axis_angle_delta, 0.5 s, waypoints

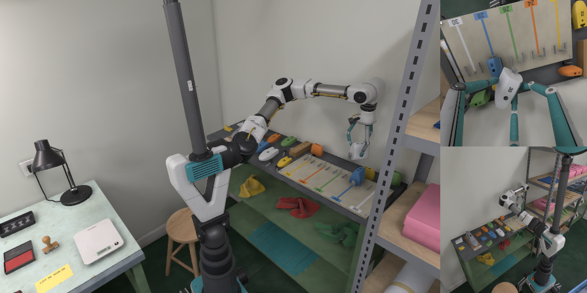R -100 -722 138, 8 -5 -100, 81 -57 9, 36, tips 0 -43 200, 12 9 200, -11 9 200. Base. Camera -764 304 813, 78 -39 -49, -49 -87 -9

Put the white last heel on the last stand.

position: -11.8 3.1 -4.5; rotation: -0.01 -0.04 1.00 40.9; gripper: 2.1; thumb: 0.0 1.7 -0.3; index: -1.0 -1.2 -0.4; middle: 0.7 -1.0 -0.3
base: 0.0 0.0 0.0
